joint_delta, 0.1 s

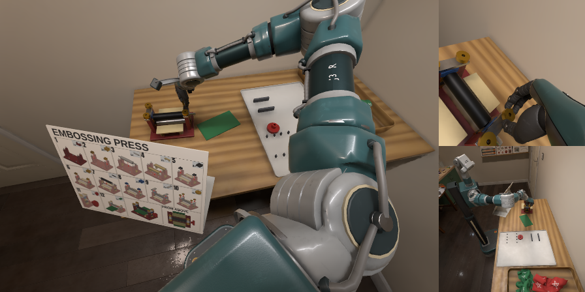R joints 112 52 -130 104 58 -51 79, 598 -231 919, 0 0 -100, 98 -17 0, 16, tips 15 32 124, 24 63 125, 6 62 124, -10 43 56, -22 42 51. Torso joints 673. Base. Head -36 58. Camera 109 -45 1380, 43 -31 -85, -59 -81 0

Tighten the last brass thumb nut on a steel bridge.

R488493516499493462543484t503525490i498486495m500489495r500500500l501499501 B500500500
